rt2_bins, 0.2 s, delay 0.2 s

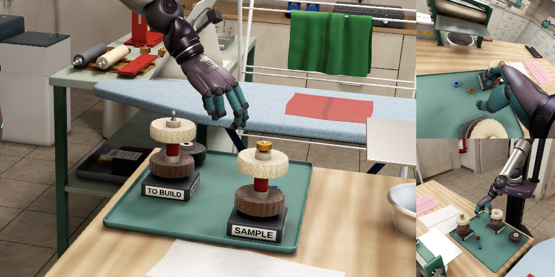R 609 -12 180, 23 15 -96, 59 -81 1, 49, tips 15 14 124, 23 82 125, 6 75 126, -10 40 66, -22 39 59. Camera 435 -1295 587, 10 94 -33, 99 -9 5

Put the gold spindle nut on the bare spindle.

0 134 126 97 118 141 129 168 129 135 126 128 124 127 128 123 126 128 128 127 128 128 127
